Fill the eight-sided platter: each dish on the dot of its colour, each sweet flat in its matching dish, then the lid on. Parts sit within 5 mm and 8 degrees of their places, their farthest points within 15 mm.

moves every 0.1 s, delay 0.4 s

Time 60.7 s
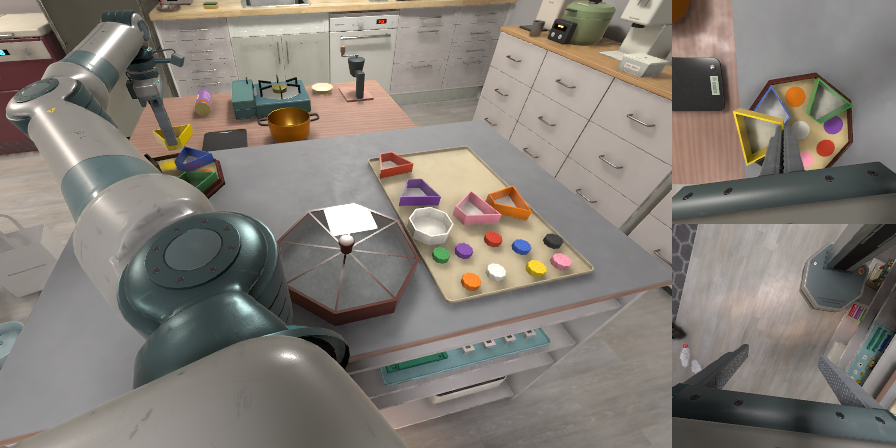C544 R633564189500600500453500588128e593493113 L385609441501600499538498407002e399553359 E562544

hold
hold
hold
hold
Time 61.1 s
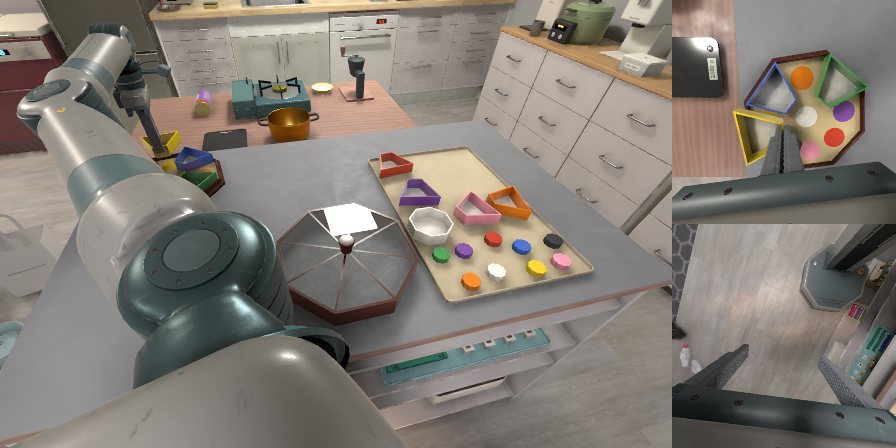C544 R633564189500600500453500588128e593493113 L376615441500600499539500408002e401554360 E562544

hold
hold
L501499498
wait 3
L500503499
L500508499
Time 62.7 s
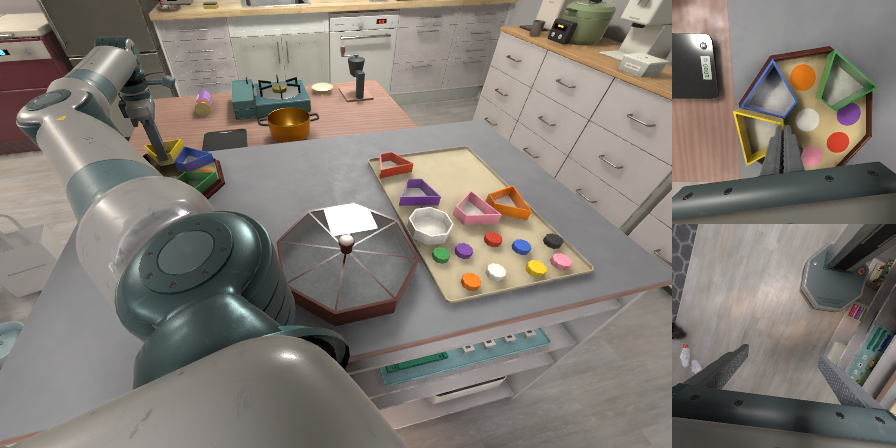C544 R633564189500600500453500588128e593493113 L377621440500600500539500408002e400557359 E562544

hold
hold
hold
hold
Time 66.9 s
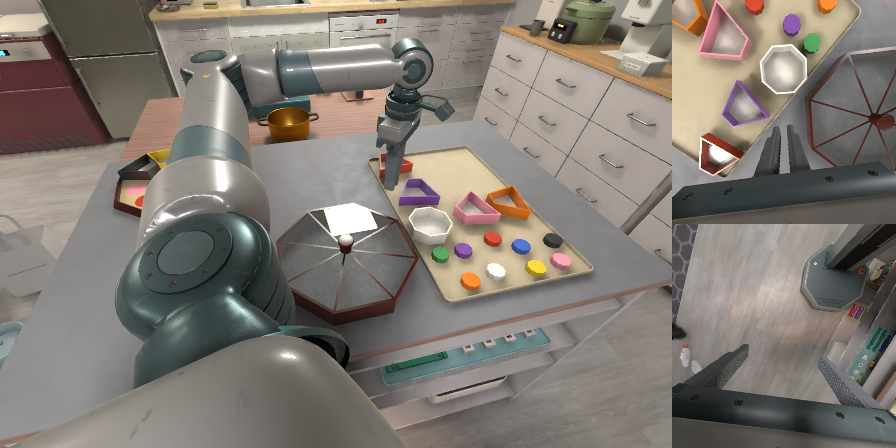C544 R632563188500600500453500588128e593493113 L536613398500600500450500413012e451550389 E562544

L513520496
L504514498
hold
L500501499
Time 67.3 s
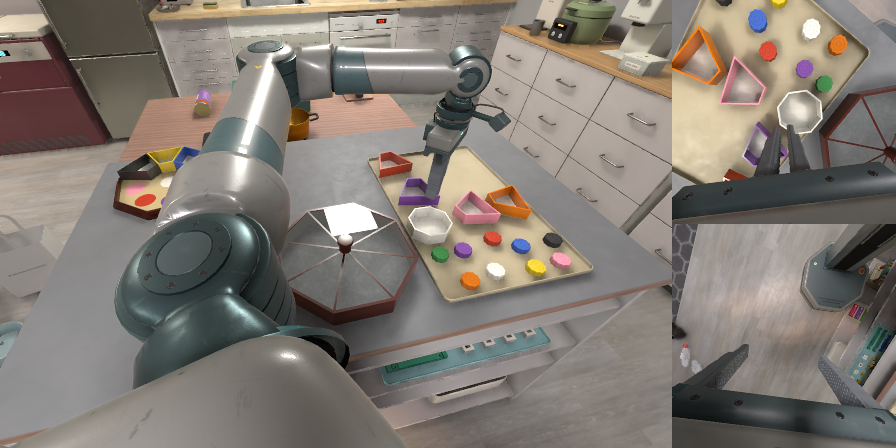C543 R632563188500600500453500588128e592493113 L557615392500600500445499416012e472548392 E562544

hold
hold
L499504499500501500500
L499510500
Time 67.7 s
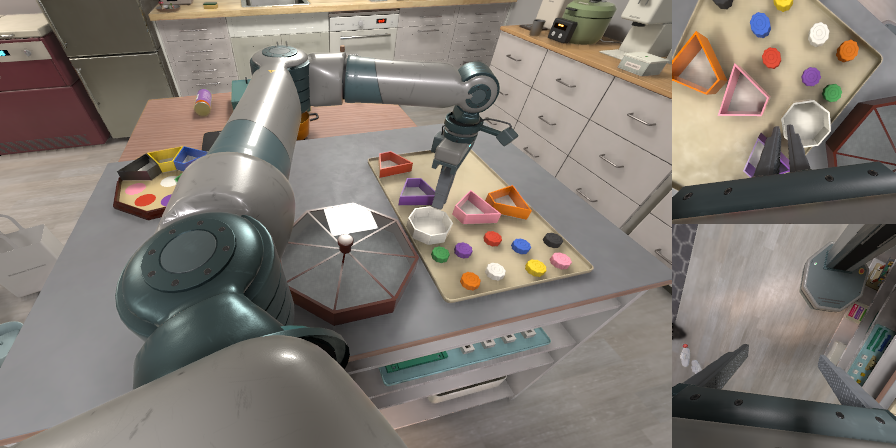C544 R632563188500600500453500588128e592493113 L561620391500600500446500416012e475550392 E562544

L499515500
L499516500
L499514499
L500511499
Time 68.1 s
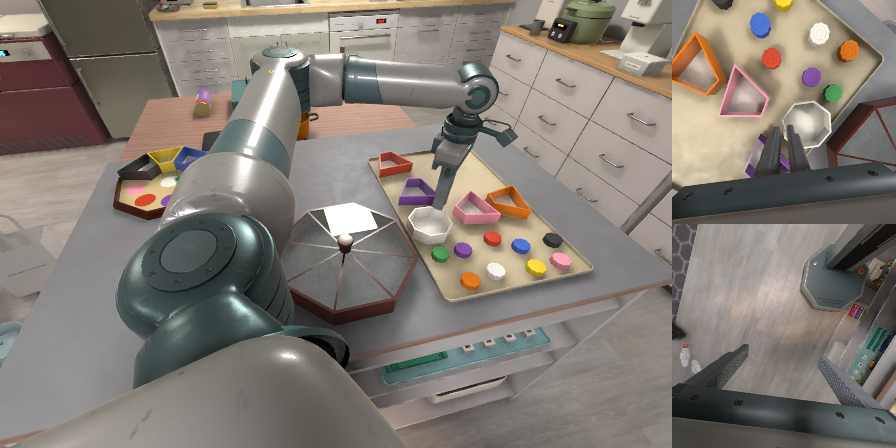C543 R632563188500600500453500588128e592493113 L561621391500600500445500416012e475550392 E562544

L499507499
hold
hold
L499499499500500500496
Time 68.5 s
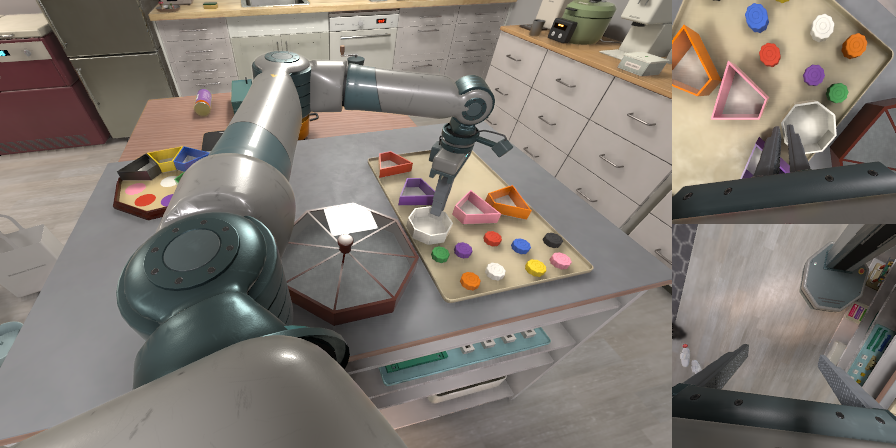C544 R632563188500600500453500588128e592493113 L561626391500600500445500417012e476552392 E562544

hold
L500499499
L500499500500500500497
hold
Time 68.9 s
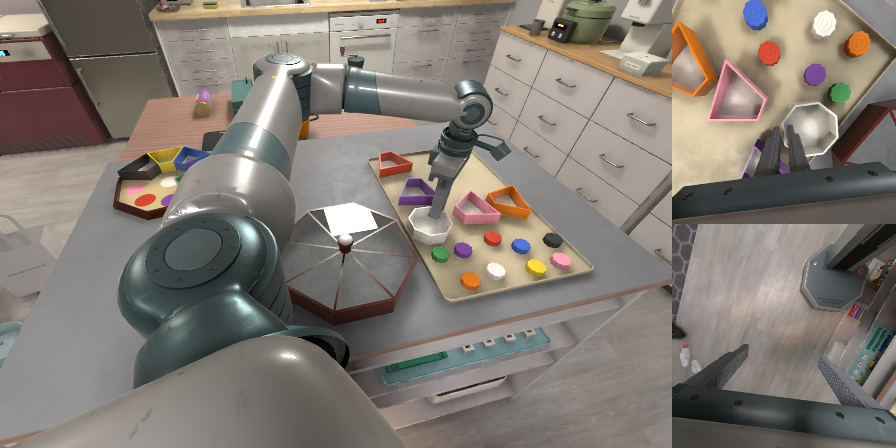C544 R632563188500600500453500588128e592493113 L561628391500600500445500417012e476553392 E562544

hold
hold
L499499499500500500497
hold
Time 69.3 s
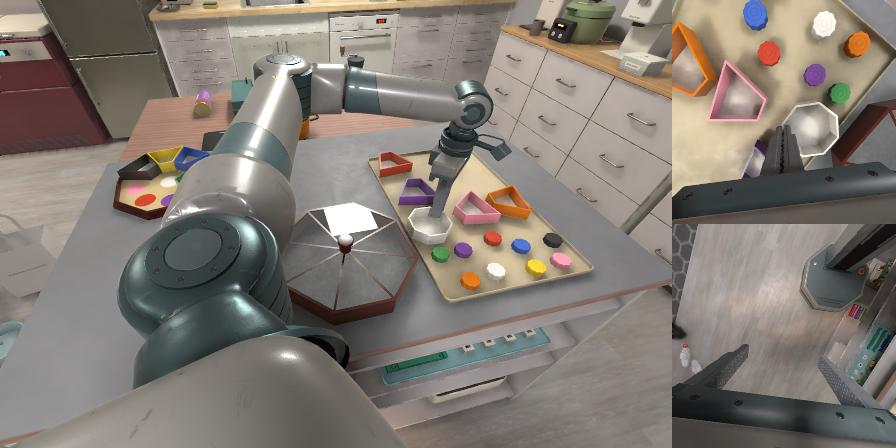C543 R632563188500600500453500588128e592493113 L561628391500600500445500417002e476553392 E562544

hold
L499489499500500500504
L499478499
L498461500
L494451501e497481499
Re502498502 L483452503e487483499
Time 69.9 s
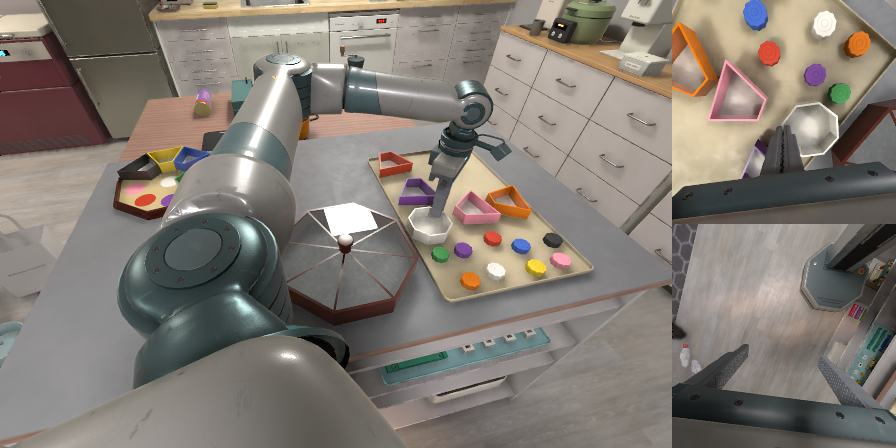C544 R632563188500600500453500588128e592493113 L561628391500600500445500417002e476553392 E562544

L469462506500501500500
L450477511500503500500
L434489516500505500500
L423496519500507501500
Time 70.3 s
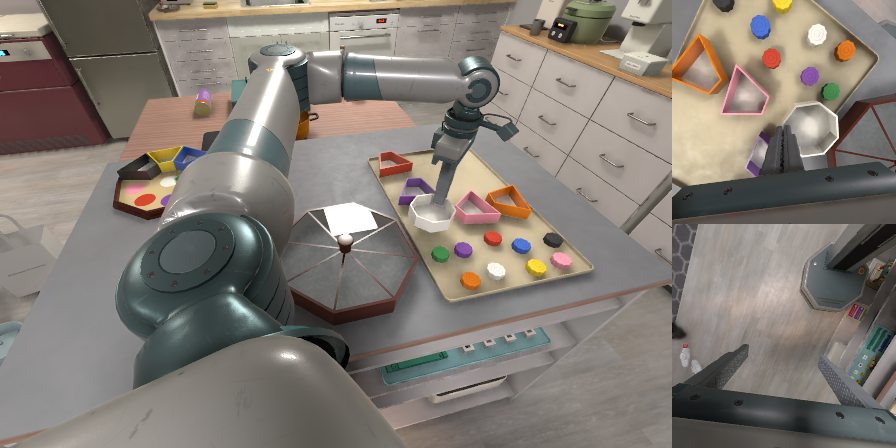C544 R632563188500600500453500588128e592492113 L560615391500600500445500417002e475549392 E562544

L418498520500509501500
L415499520500510501500
L415499520500510501500
L415499520500510501500
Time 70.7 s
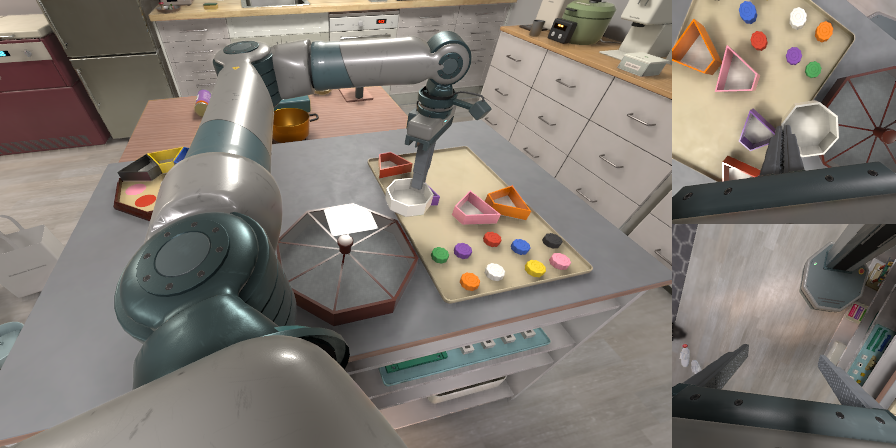C544 R632564188500600500453500588128e592493113 L544609395501600500442501419002e461548391 E562544

L415499520500510501500
L415499520500510501500e440514466
L415498520500510500500e444514464
L415498519500510500500e450514464
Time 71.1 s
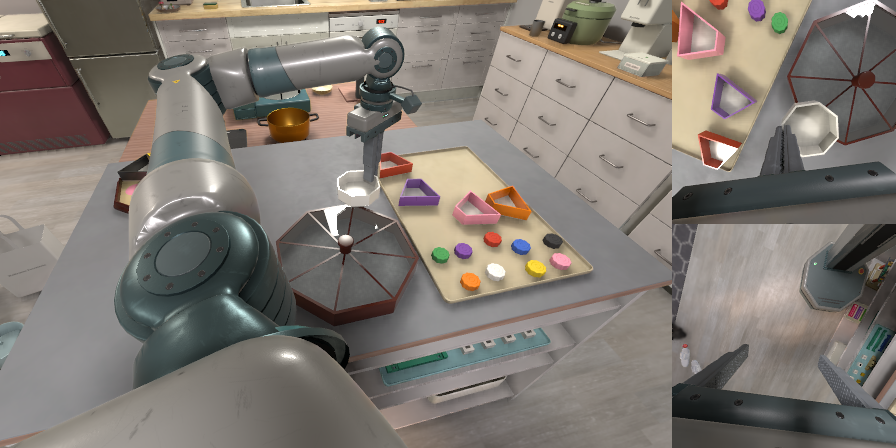C544 R632564188500600500453500588128e593493113 L516609402501600500433500426002e437552384 E562544

L416498519500510501500e453512463
L415500519500510501500e457503463
L416500520500510501500e462497465
L415499520500510501500e465488465
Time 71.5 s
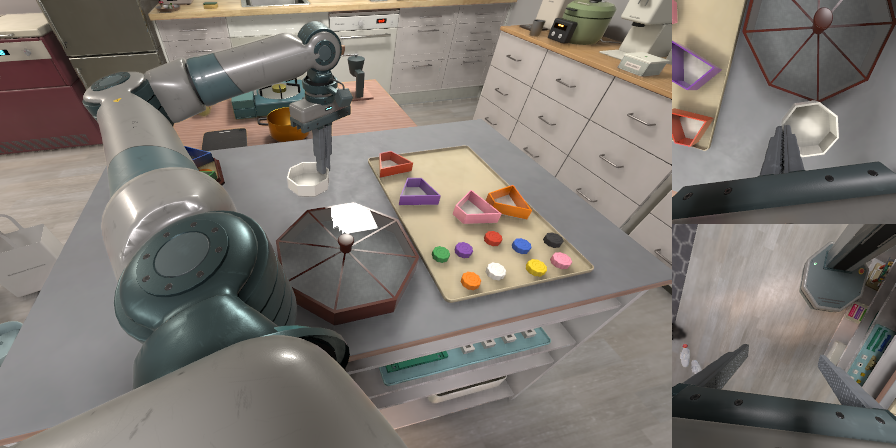C544 R633563188500600500453500588128e593492113 L492608408500600500426500433002e416555373 E562544

L415498520501510501500e470487468
L415497520501510501500
L415498520501510501500
L416498520501509501500
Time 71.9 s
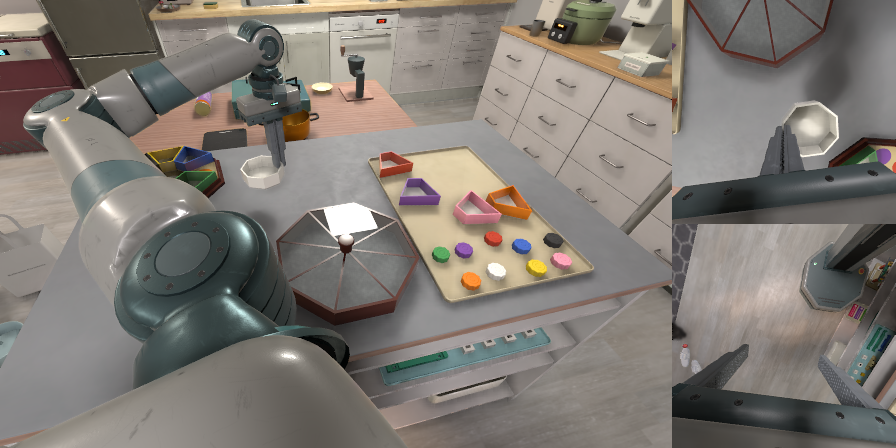C544 R633563189500600500453500588128e593492113 L464609415501600499419500442002e401557360 E562544

L416498520501509501500
L416499520501508501500e493498492
L418499520500506501500e498499497
L428503517500504501500
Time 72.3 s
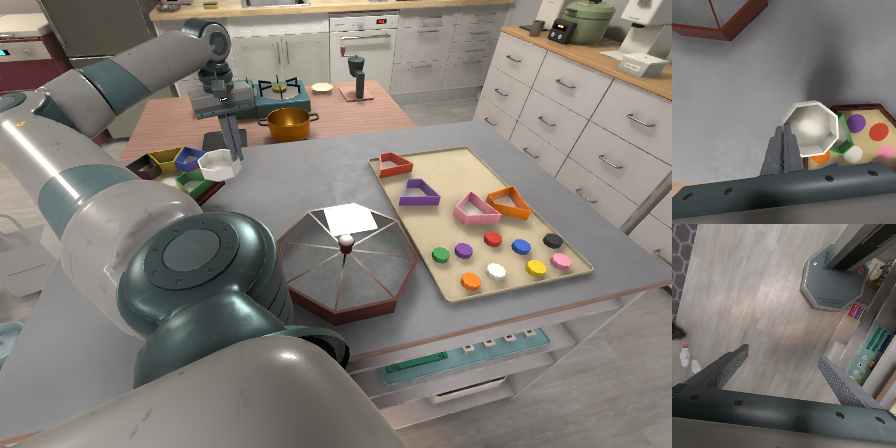C543 R633564189500600500453500588128e593493114 L437609421501600500412500452002e392554350 E562544

L442508514
L461516509
L478520505
L490516502
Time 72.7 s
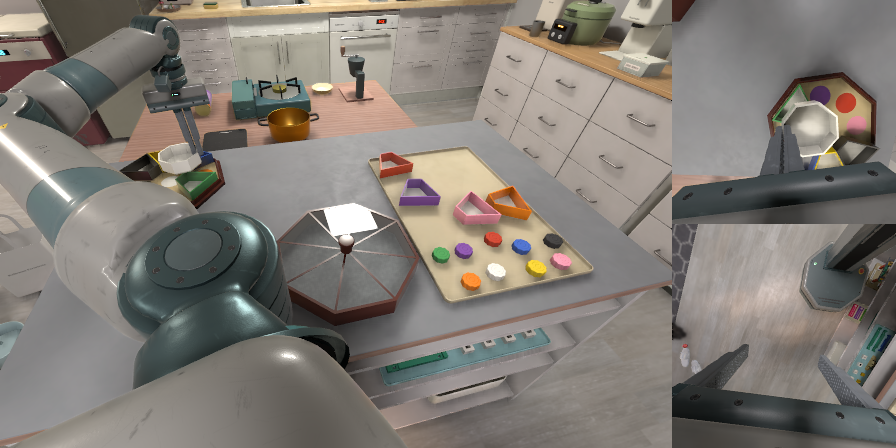C543 R633564189500600500453500588128e593493114 L406609429501600499408501461002e389553347 E562544

hold
hold
hold
hold
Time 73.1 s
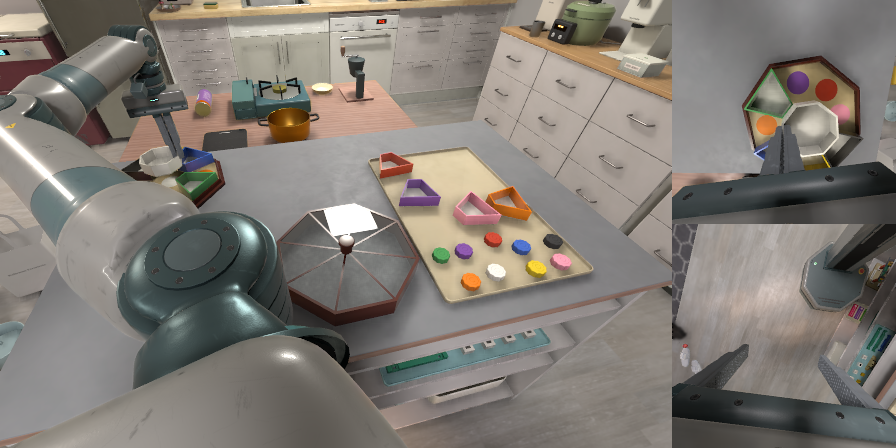C544 R633564189500600500453500588128e594493114 L393614432501600499408500462002e390554348 E562544

L501504499
L501509499
L501513499
L500514500
L500514501
